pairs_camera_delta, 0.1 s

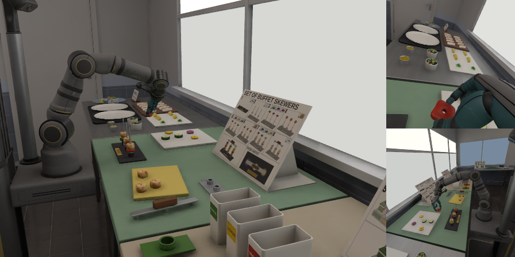R -200 -67 1551, -40 86 30, 18 -25 95, 17, tips 13 19 105, 13 61 106, 5 36 58. Base. Camera 473, -1 -97 -25

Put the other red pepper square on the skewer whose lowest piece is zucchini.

position x=-31 y=-2 z=-6 rotation rx=+0.0 ry=-13.2 rz=-3.0 grip=-15 thumb thumb_x=+0 thumb_y=+4 thumb_z=-1 index index_x=+1 index_y=-5 index_z=-1 middle middle_x=+0 middle_y=+0 middle_z=+0 | base forward=+0 left=+0 turn_left=+0.0
